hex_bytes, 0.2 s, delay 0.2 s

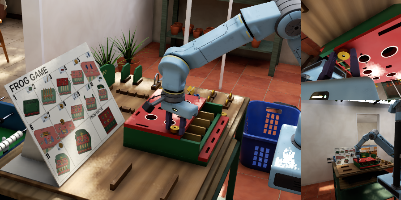R 90 619 1167, -1 100 0, -78 -1 62, 36. Camera 730, 2 42 91, 100 -5 0

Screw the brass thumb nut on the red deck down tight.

85C7EB8027F47EF24A7F9
